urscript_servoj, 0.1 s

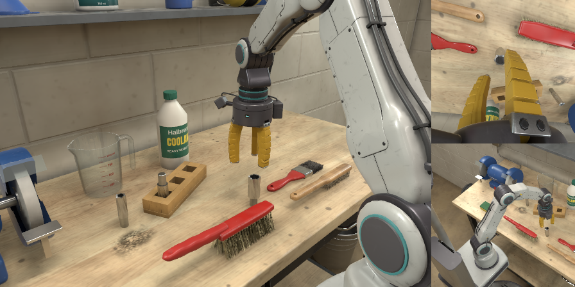R joints 21 30 97 53 132, 462 -152 129, 0 0 -100, -46 89 0, 55. Torso joints 533. Camera -26 385 480, 69 -61 -40, -66 -75 -1
servoj([0.3629, 0.5205, 1.7005, 0.9193, 2.2970])
rq_move(115)
set_torso([0.533])

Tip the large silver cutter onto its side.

servoj([0.3548, 0.5517, 1.7263, 0.8625, 2.2964])
rq_move(118)
